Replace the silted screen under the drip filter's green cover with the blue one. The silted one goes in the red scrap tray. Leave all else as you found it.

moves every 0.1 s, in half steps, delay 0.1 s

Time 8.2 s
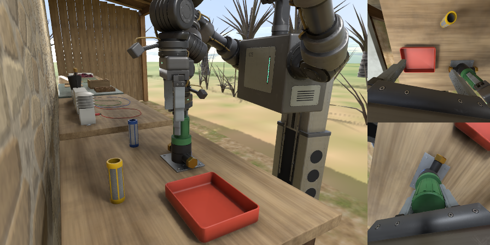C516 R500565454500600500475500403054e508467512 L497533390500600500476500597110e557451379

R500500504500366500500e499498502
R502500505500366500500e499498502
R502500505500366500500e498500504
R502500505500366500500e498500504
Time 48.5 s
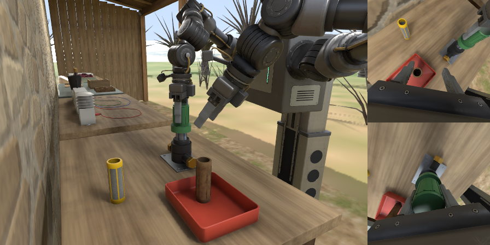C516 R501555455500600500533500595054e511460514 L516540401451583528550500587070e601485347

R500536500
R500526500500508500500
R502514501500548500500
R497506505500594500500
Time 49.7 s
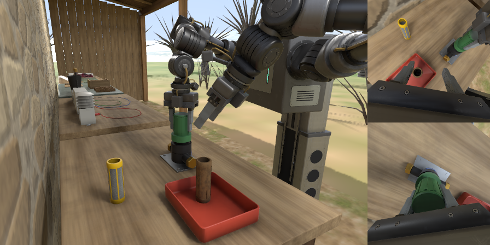C516 R500562454500600500588500453054e503475513 L516540401451583528550500587070e601485347

R505506507500632500500
R505506507500632500500e496504503
R506506505500632500500e499500502
R506506505500632500500e497504501
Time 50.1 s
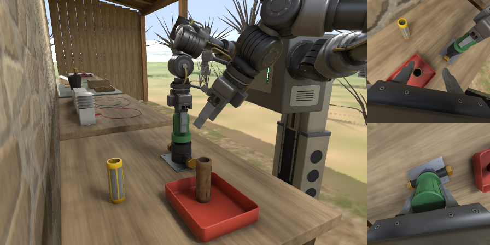C516 R500562454500600500520500402054e503475513 L516540401451583528550500587070e601485347

R506506505500630500500e497504501
R507506504500630500500e497504501
R505506503500630500500e498506499
R506506501500630500500e498506499
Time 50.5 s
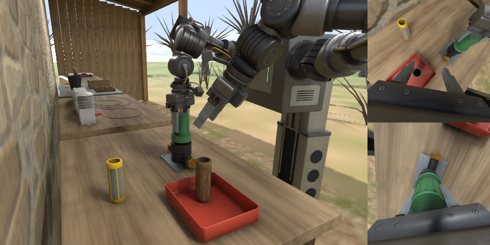C516 R500562455500600500437500422054e503475514 L516540401451583528550500587070e601485347

R504506500500632500500e498506499
R504506500500632500500e500502500
R504506500500632500500e500500500
R503506499500632500500e498506499
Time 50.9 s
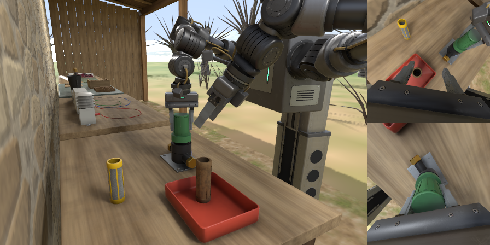C516 R500562455500600500400500499054e503475514 L516540401451583528550500587070e601484347

R503506499500632500500e496512500
R500506500500624500500e497510501
R500506500500582500500
R500504500500538500500
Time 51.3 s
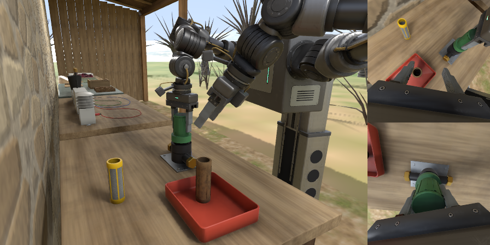C516 R501563455500600500432500573054e502476514 L516540401451583528550500587070e601485347

hold
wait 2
R499506502500500500514
hold
hold
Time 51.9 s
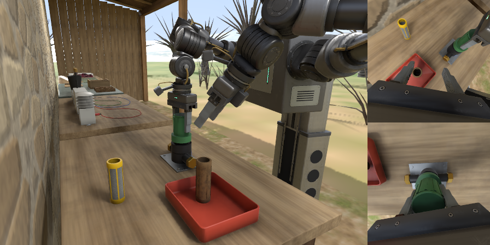C516 R501563455500600500438500579054e502476514 L516540401451583528550500587070e601485347

hold
hold
R500498500
R500498500500474500500
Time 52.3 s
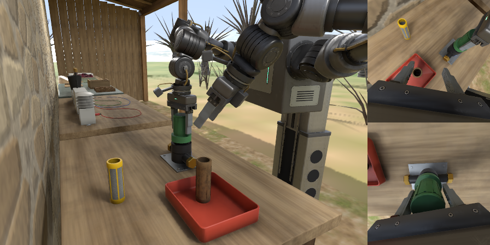C516 R501563455500600500438500579068e502477514 L516540401451583528550500587070e601485347

R500498500500428500500
R500498500500390500500e513470497
R500498500500372500500 L500500500
R502500501500370500500
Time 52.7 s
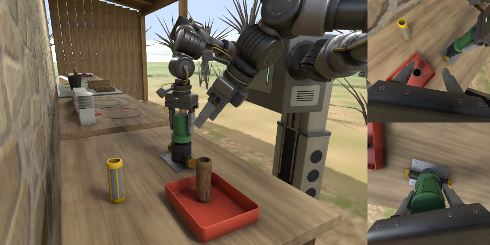C516 R500563455500600500412500548068e503474514 L516540401451583528550500587070e601485347

R502500501500372500500e521466495
R500498500500372500500
R499498502500370500500
R500498500500370500500e511484496
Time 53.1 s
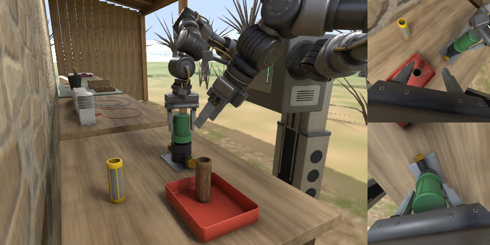C516 R501563455500600500407500463068e507467512 L516540401451583528550500587070e601485347

R499500502500370500500e503494499
R500500500500372500500e497502501
R500500500500372500500e499502502
R500500500500372500500e502498501
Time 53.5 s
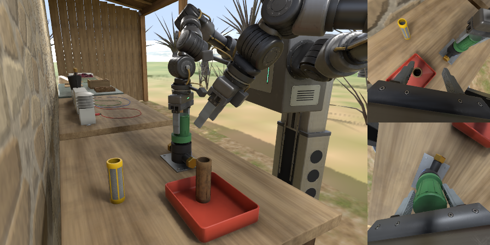C516 R501563455500600500469500405068e509465512 L516540401451583528550500587070e601484347

R500498500500372500500e502498501
R500498500500372500500e497502501
R500498500500370500500e499500502
R499500502500370500500e502496501
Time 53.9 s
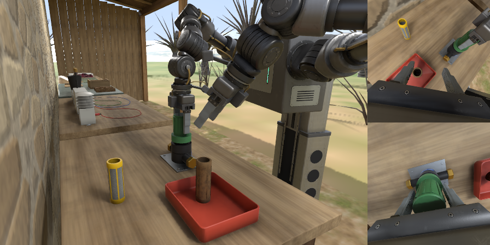C516 R501563455500600500553500415068e509465512 L516540401451583528550500587070e601485347

R499500502500372500500e502496501
R500500500500372500500e497502501
R500500500500372500500e497502501
R500500500500372500500e500500500
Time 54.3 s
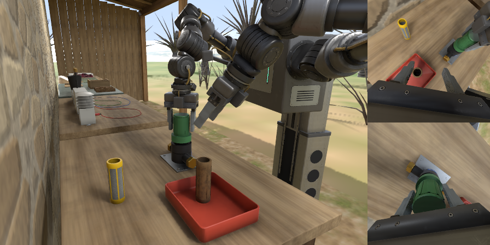C516 R501563455500600500599500487068e509465512 L516540401451583528550500587070e601485347

R500500500500370500500e502498501
R500498500500396500460
R499498502500444500460
R499498502500482500460
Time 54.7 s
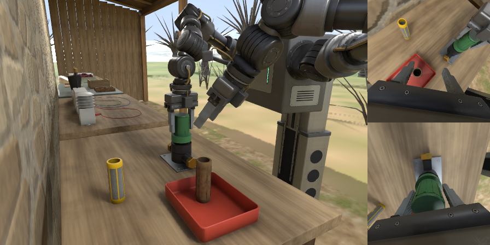C516 R500563455500600500577500564068e509465512 L516540401451583528550500587070e601485347

R502500501500498500460
R503500504500500500460
R504500502500502500490
R502500501500528500490
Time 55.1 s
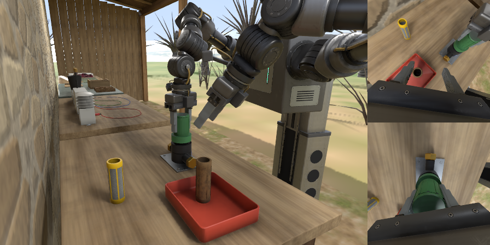C516 R500563454500600500571500570054e509464512 L516540401451583528550500587070e601485347

R502502501500574500490
R502502501500610500500
R502502501500628500500
R502502501500632500500
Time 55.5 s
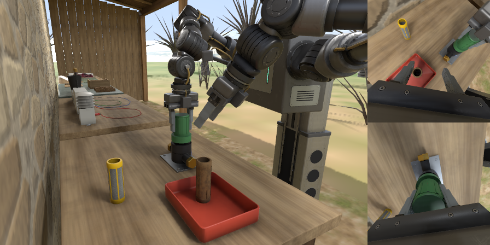C516 R500563454500600500593500536054e507467512 L516540401451583528550500587070e601485347

R502502501500630500500
R501502503500632500500
R501502503500632500500e487524505
R499502502500630500500e492516503
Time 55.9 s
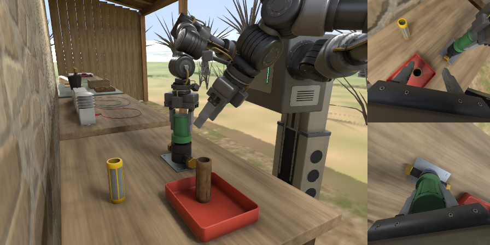C516 R500563455500600500587500451054e504474513 L516540401451583528550500587070e601485347

R499502502500628500500e497506501
R499502502500630500500e499502502
R499502502500630500500e499500502
R499502502500630500500e499500502
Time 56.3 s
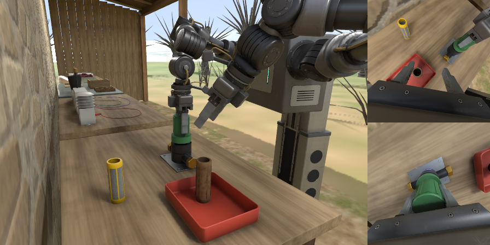C516 R501563454500600500518500402054e503475513 L516540401451583528550500587070e601485347

R498502504500628500500e498500504
R498502504500628500500e498500504
R500502504500630500500e498498504
R500502504500630500500e496502503
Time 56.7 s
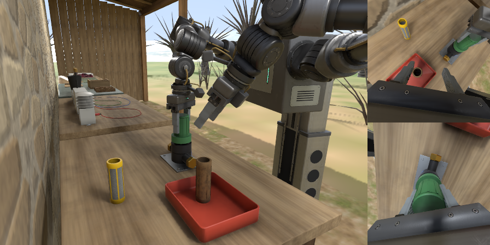C516 R501563454500600500436500423054e503475513 L516540401451583528550500587070e601485347

R500502504500630500500e496504503
R500502504500630500500e499500502
R500502504500630500500e496506503
R500502504500630500500e498500504
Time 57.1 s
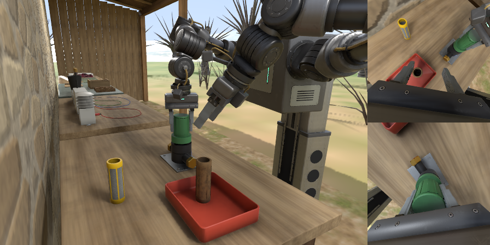C516 R500563454500600500400500499054e503476513 L516540401451583528550500587070e601485347

R502502505500630500500
R502502505500604500500
R502500505500558500500
hold
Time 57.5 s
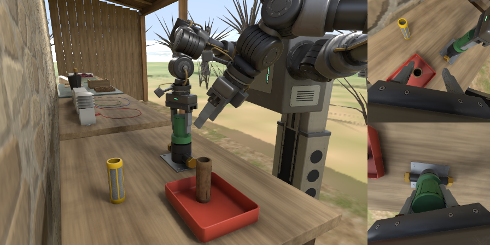C516 R500563454500600500432500574054e502478514 L516540401451583528550500587070e601485347

hold
hold
R502500505500498500514
hold
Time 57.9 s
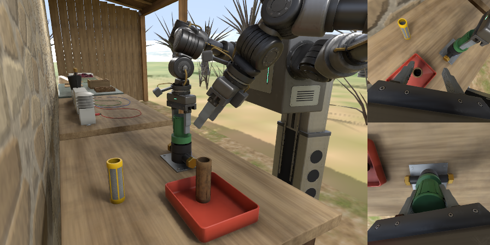C516 R500563454500600500439500579054e502478514 L516540401451583528550500587070e601485347

hold
hold
R500500500500474500500
R500500500500428500500e509480496
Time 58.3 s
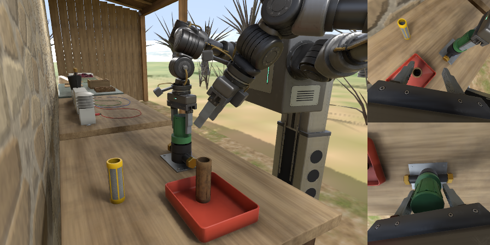C516 R501563455500600500437500578068e501478514 L516540401451583528550500587070e601485347

R500500500500390500500
R500500500500372500500e519462494
R500500500500370500500
R500500500500370500500
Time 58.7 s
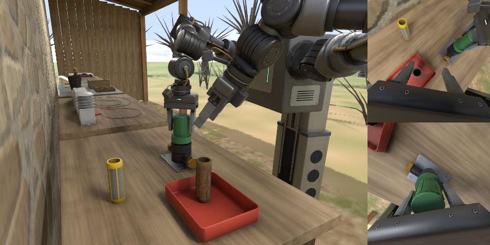C516 R500564455500600500402500517068e503474513 L516540401451583528550500587070e601485347

R500500500500370500500
R500498500500370500500
R502498501500372500500
R502500501500370500500e510484498
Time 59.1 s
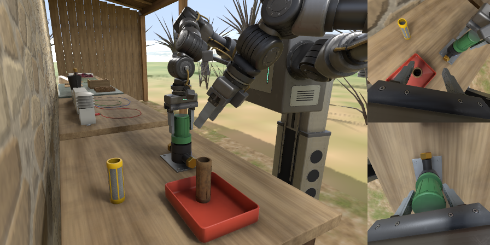C516 R500563455500600500424501435068e507468512 L516540401451583528550500587070e601485347

R499500502500370500500e502496501
R500500500498370499500e496502503
R500500500500370500500e498502504
R500500500500370500500e500500500
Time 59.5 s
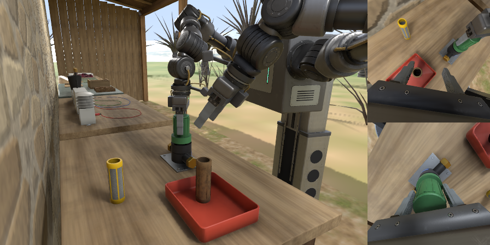C516 R500563455500600500501500400068e508466512 L516540401451583528550500587070e601485347

R500500500500370500500e500500500
R500498500500370500500e500498500
R500500500500372500500e499500502
R500500500500370500500e502498501
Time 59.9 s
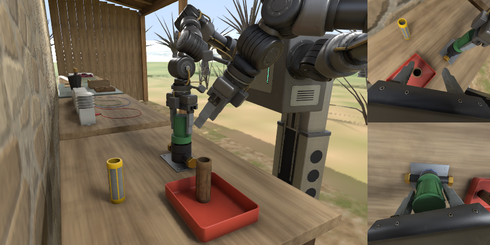C516 R500563455500600500578500437068e508466512 L516540401451583528550500587070e601485347

R500500500500370500500e499500502
R500498500500372500500e499498502
R499500502500372500500e496502503
R499500502500370500500e499500502
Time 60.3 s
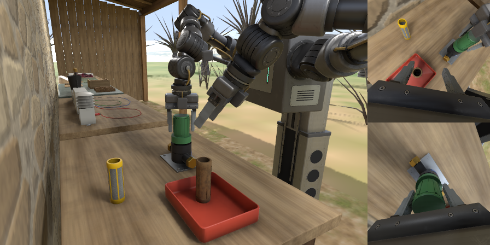C516 R500563455500600500598500519068e508466512 L516540401451583528550500587070e601484347

R502500501500396500460e499502502
R500498500500442500460
R502500501500482500460
R500500500500498500460
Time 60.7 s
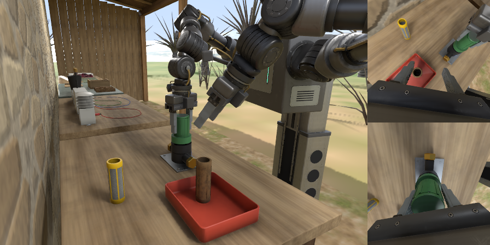C516 R500563454500600500572500570055e508466512 L516540401451583528550500587070e601485347

R504500502500500500490
R504500502500500500490
R504500502500528500490
R504500502500574500500
R502500501500612500500
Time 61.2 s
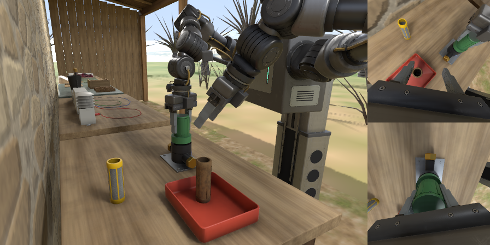C516 R500563454500600500575500566054e508466512 L516540401451583528550500587070e601485347

R502500501500626500500
R502500501500630500500
R502500501500632500500
R502500501500632500500
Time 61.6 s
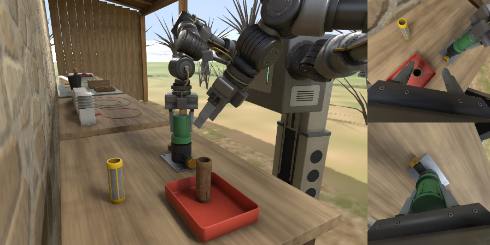C516 R500564455500600500600500493054e505472513 L516540401451583528550500587070e601485347

R501500503500628500500e492516503
R499500502500630500500e496504503
R499500502500630500500e499500502
R499500502500628500500e499498502
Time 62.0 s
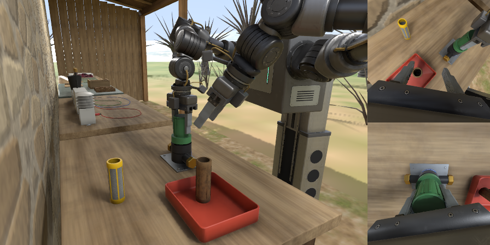C516 R501564454500600501558500418054e503476513 L516540401451583528550500587070e601485347

R499500502500630500500e501494503
R499500502500628500500e498500504
R498500504500628500500e498500504
R498500504500630500500e498498504
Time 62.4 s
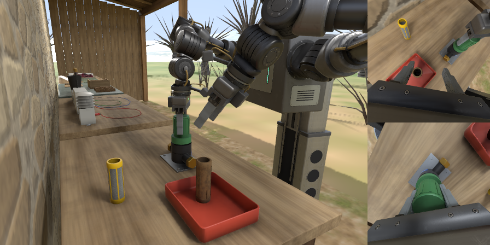C516 R501564454500600500475500403054e503476513 L516540401451583528550500587070e601485347

R500500504500628500500e498498504
R500500504500628500500e498500504
R500500504500630500500e497504501
R500500504500630500500e497502501
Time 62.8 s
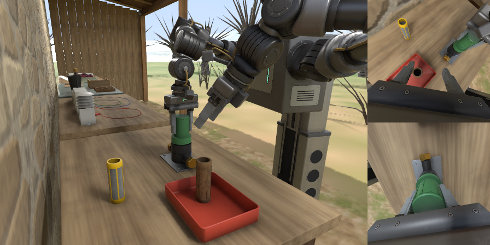C516 R501564454501600500409501457054e503476513 L516540401451583528550500587070e601485347

R500500504500628500500e499498502
R500500504500628500500e497504501
R502500505500630500500
R502500505500604500500
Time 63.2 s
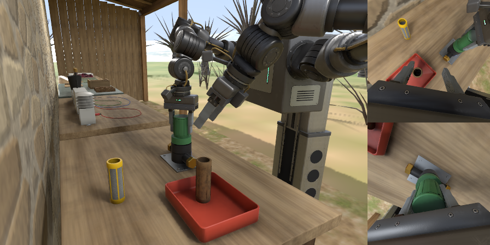C516 R500564454500600500409501542054e502477513 L516540401451583528550500587070e601485347

R502500505500556500500
R502500505500518500500
hold
hold
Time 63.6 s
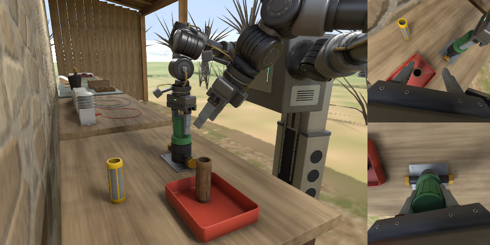C516 R500564454500600500438500579054e501480514 L516540401451583528550500587070e601484347

R502500505500500500514
hold
hold
hold
R502500501500498500500
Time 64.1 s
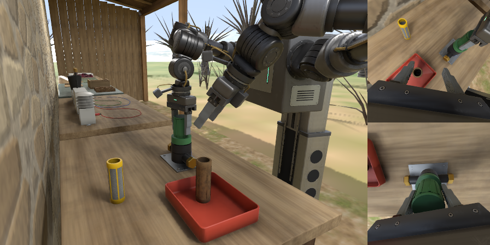C516 R500564455500600500439500579068e501480514 L516540401451583528550500587070e601484347

R500500500
R500500500500492500500
R500498500500452500500e507482499
R500500500500406500500
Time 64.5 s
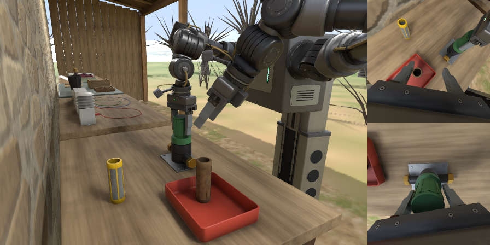C516 R500564455500600500437500578068e501480514 L516540401451583528550500587070e601484347

R502500501500378500500
R500500500500370500500
R500498500500370500500e518464495
R500498500500372500500
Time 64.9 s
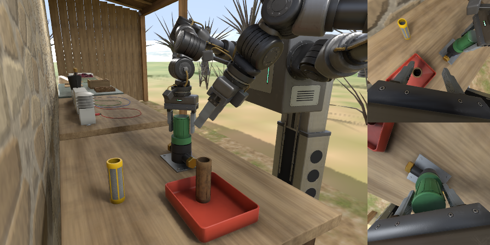C516 R500564455500600500401500516068e503475513 L516540401451583528550500587070e601485347

R502498501500370500500
R500500500500372500500e521468493
R499500502500370500500e516476495
R499500502500370500500e508486497
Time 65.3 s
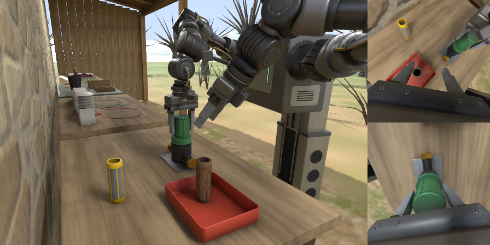C516 R501564455500600500424501435068e507468512 L516540401451583528550500587070e601485347

R500500500500370500500e502496501
R500500500500370500500e499500502
R500500500500372500500e498502504
R500498500500370500500e499498502
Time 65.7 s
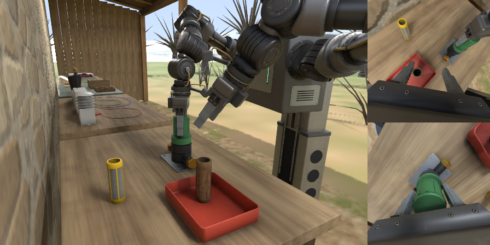C516 R500564455500600501501501400068e508467511 L516540401451583528550500587070e601485347

R500500500500370500500e499500502
R500500500500370500500e499498502
R500500500500370500500e499500502
R499498502500372500500e501496503
